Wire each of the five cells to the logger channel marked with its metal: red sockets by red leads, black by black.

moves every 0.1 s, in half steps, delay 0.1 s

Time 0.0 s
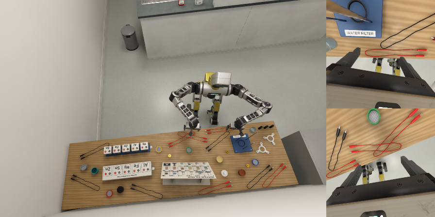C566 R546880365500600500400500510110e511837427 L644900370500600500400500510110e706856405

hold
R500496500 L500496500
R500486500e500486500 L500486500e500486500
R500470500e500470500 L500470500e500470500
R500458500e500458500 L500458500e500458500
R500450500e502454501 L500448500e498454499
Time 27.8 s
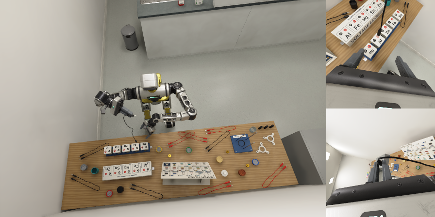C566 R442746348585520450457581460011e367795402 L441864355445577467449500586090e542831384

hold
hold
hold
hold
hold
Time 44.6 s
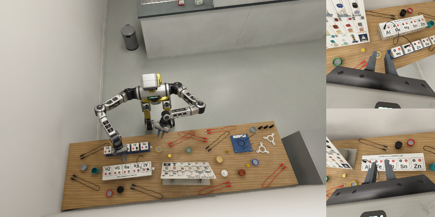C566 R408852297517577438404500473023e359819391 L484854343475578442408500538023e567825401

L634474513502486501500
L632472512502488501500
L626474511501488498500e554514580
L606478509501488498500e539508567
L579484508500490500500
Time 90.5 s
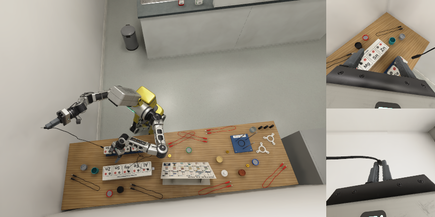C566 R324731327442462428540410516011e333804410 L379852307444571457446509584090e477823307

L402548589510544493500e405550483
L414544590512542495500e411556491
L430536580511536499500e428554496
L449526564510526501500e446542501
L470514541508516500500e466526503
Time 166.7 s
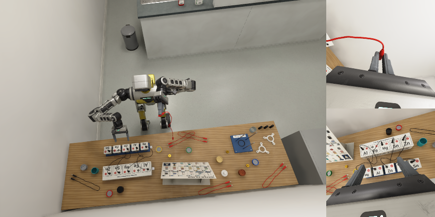C566 R402844334506577437400500491090e339838388 L487742346497507400462408495011e539786423

hold
hold
hold
hold
hold
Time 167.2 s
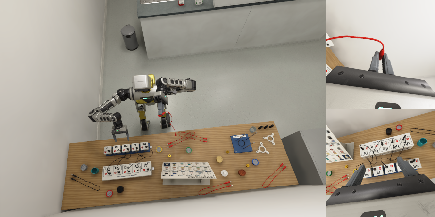C566 R402844334506577437400500491090e339838388 L487742346497507400462408495011e539786423

R506502500500498500500
R530506498502488501500
R564514495502474501500
R601522497501462502500e541502464
R632530504503450503500e556500456
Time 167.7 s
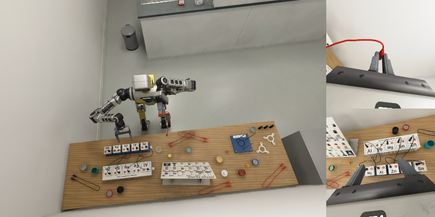C566 R415847333516578439403499474090e345839383 L487742346497507400462408495011e539785423

R658534516504440501500e567498453
R672538532502434501500e580502452
R678538548501432498500e588508454
R673540564499432498500e594508460
R660538572499436496500e588510469
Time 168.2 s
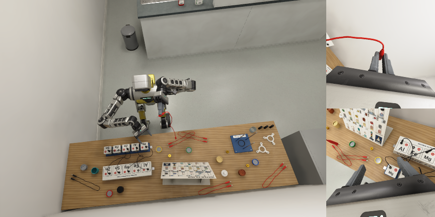C566 R459857343546579459434499425090e366839371 L487742346497507400462408495011e539785423

R637534574499444496500e581508477
R610526568499454496500e565506485
R580520556499466496500e548508491
R548512536499480496500e528504496 L500500500
R520504516
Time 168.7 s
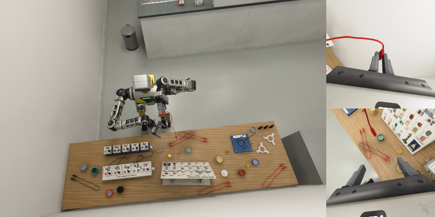C566 R485864358560577478465500406090e383841367 L487742346497507400462408495011e539785423

hold
hold
hold
hold
hold
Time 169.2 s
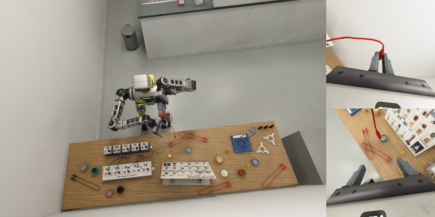C566 R486864358560577478466500406090e383841367 L487742346497507400462408495011e539785423

hold
hold
hold
hold
hold
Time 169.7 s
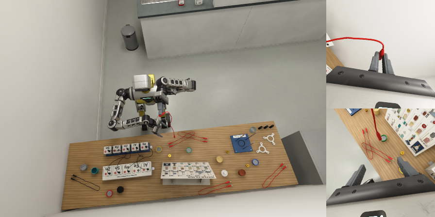C566 R486864358560577478466500406090e383841367 L487742346497507400462408495011e539785423

hold
hold
hold
hold
hold
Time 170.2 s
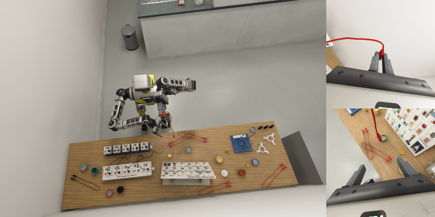C566 R486864358560577478466500406090e383841367 L487742346497507400462408495011e539785423

hold
hold
hold
hold
hold
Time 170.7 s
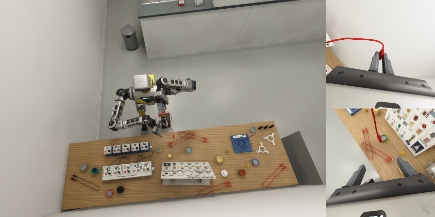C566 R486864358560577478466500406090e383841367 L487742346497507400462408495011e539785423

hold
hold
hold
hold
hold
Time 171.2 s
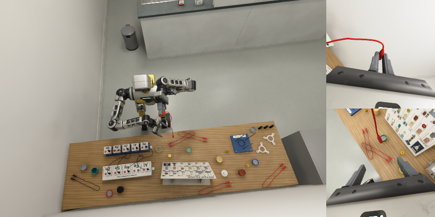C566 R486864358560577478466500406090e383841367 L487742346497507400462408495011e539785423

hold
hold
hold
hold
hold
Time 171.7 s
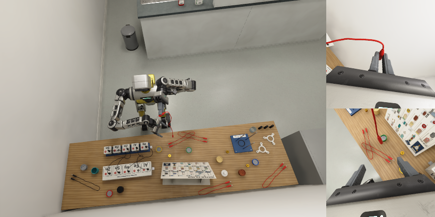C566 R486864358560577478466500406090e383841367 L487742346497507400462408495011e539785423

hold
hold
R519508491496498501470
R539516480493498502500
R551520475491500504500
R551518473489500503480
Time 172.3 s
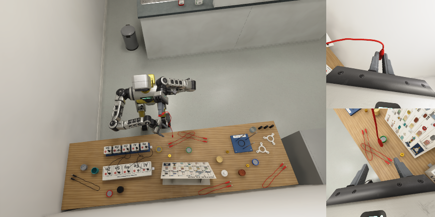C566 R491866356560577476467497406060e389841366 L487742346497507400462408495011e539785423

R549516474491500504500
R542512477493500502500
R539508480
R536506483
R534504483
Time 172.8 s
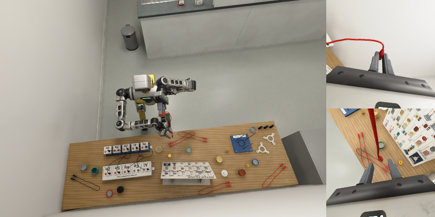C566 R503869349558576472467490406041e401842367 L487742346497507400462408495011e539785423

R532504484
R519502491
R507500498
hold
hold
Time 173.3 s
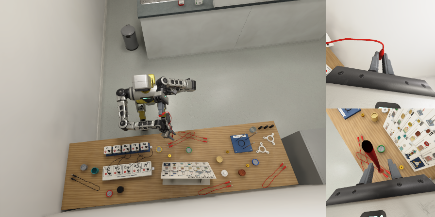C566 R508870347558576472467490406041e405842367 L487742346497507400462408495011e539785423

hold
R491498504
R482498505500500500460
R484498504
hold
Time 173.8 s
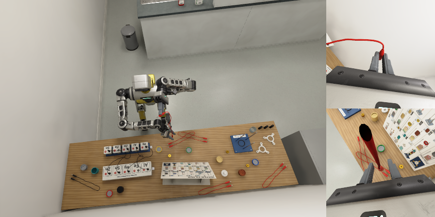C566 R506870347558576471467490406013e403842367 L487742346497507400462408495011e539785423

hold
hold
hold
hold
hold
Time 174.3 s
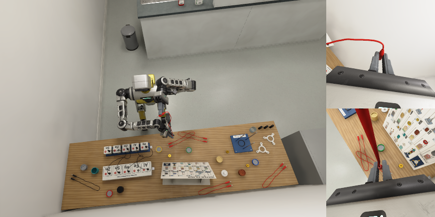C566 R505870348558576472467490406011e403842367 L487742346497507400462408495011e539785423

hold
hold
R475498476500504500500 L483514481501498498500
R452494451501508498500 L466528459503496497500
R429492428502512499500e441498496 L455538446508494494500
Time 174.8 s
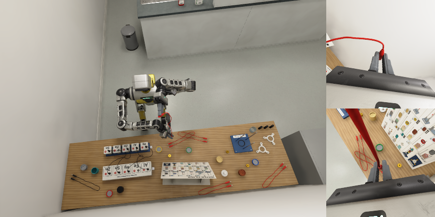C566 R501869343558576470464490407011e398842366 L484745342498508400461408493011e536785420

R420492421504514499500e440498498 L459540445511492491500
R419490419504516499500e442500500 L470542452514492487500
R417490418502516499500e448500502 L479544457516490486500
R418492416502516499500 L488550463518488482500
R418492416502518499500 L494554469520486481500
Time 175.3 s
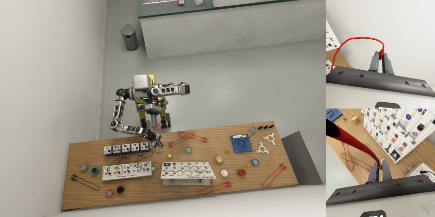C566 R479867322554576465452494413011e384842367 L476757330508521403452415478011e524784413

R418490416504518499500 L503552476521486479500
R417490418504516499500 L509550482521484479500
R417492418502516499500 L515546485521486477500
R417494418502516499500 L518548488521486477500
R419500419502516499500e489492503 L521558491521486477500
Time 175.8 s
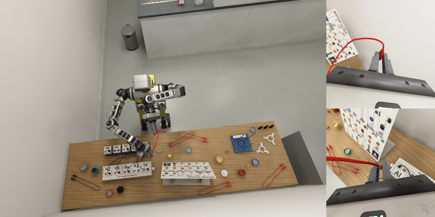C566 R456864300549577460439498421011e377843368 L478770325527535410440433456011e517784409

R422510422502516499500 L523574494521488477500
R432530433502514501500 L527596499519490476500e519508493
R446550447502510501500 L533616507517490478500
R466572465500508500500 L544634521516492480500
R483584481 L548644528515494483500
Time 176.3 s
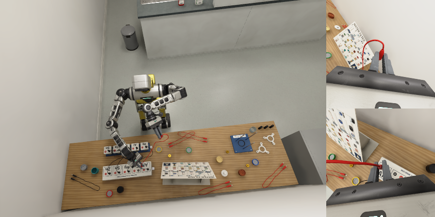C566 R440874284545577456431500428011e377846368 L486797326543541420433455441011e523788407

R494592492500502500500 L550642531513494485500
R497590497 L542634528510496488500
R500580500 L529612523507498491500
R500564500 L518586516505498495500
R499538502 L509548507
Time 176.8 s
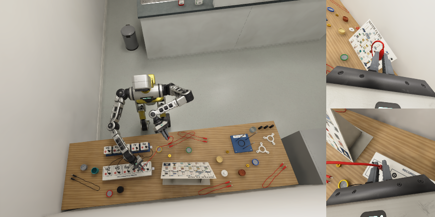C566 R439896283545577456430500429011e377857369 L496829332549542424431466436011e533795404

R499514502
hold
hold
L500500500
hold
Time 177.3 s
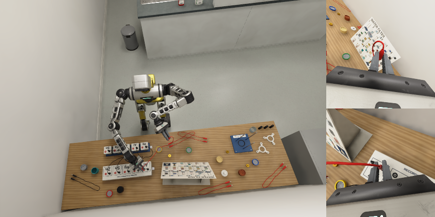C566 R439898283545577456430500429011e377858369 L496831332550543424431466436011e534796404

hold
hold
R500512500502500501500
R500524500
R502528501501500502500
R502522501501500502500
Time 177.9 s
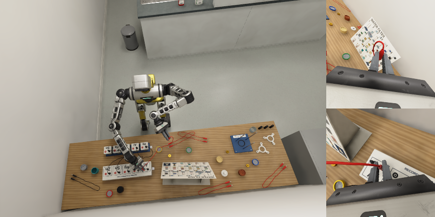C566 R439901283544578456430500429011e378859369 L496831332550543424431466436011e534796404

R502518501
R500516500502500501500
R500514500
R500512500
R500508500
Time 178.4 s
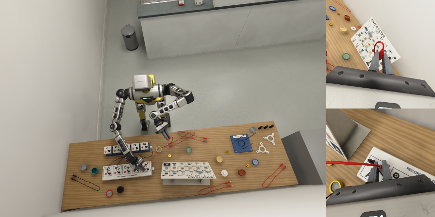C566 R440905283544579457430500428011e379861369 L496831332550543424431466436011e534796404

hold
hold
hold
R498506499
R498512499
R498518501e500500500
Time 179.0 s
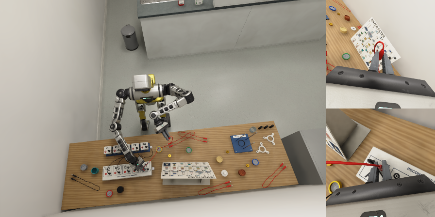C566 R440906283544579457430500428011e379861369 L496831332550543424431466436011e534796404

R498524501
R498528501
R497530503
hold
R495526503
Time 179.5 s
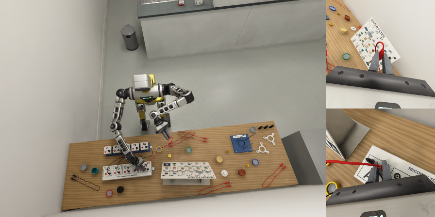C566 R440909283545578456430500429011e379862370 L496831333550543424431466436011e534796404

hold
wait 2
R498512501 L498500499
R500502500503500503512 L500500500
hold
hold
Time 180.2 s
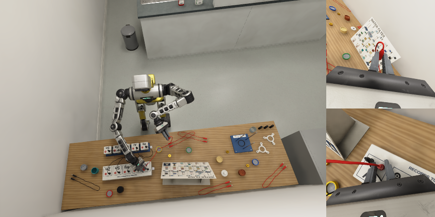C566 R440910283544579457430500429023e380862369 L496831332550543424431466436011e534796404

R500496500
R499494502
R492478508
R482460518 L496502499501502498500
R475442522 L476510491501508496500
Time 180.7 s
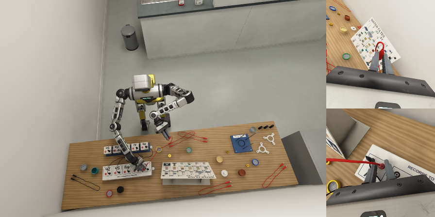C566 R438905285544579457430500429023e375860370 L496831332549543424431467436011e534796404

R475430522 L450520480502518492500
R473414523 L420534467502528486500e452504470
R470398525e454452508 L401544462503534482500e439508464
R458394523e456450510 L389550465505538483500
R446398520e456454515 L385550472504540485500
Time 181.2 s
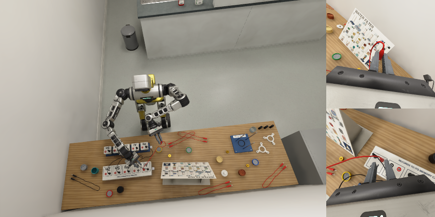C566 R430881291544579457430500429023e363850372 L475840325535540415414478454011e521798396

R430404513 L383552479504542485500
R415408505 L383554488504540487500
R406418501 L383556496504540487500
R407428499 L383556502501540488500
R424446497 L385554511501538488500
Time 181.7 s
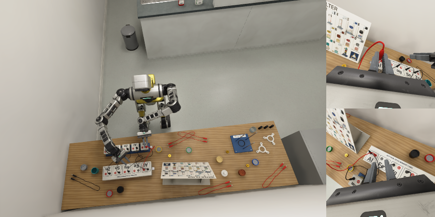C566 R408858293544579457430500429023e353841377 L444854322507539408401491488011e505804388

R447462497 L386554520503538490500
R473480499 L391550525502536492500
R492492500 L398550529500534492500
L416558526500528494500
L436570521501522496500
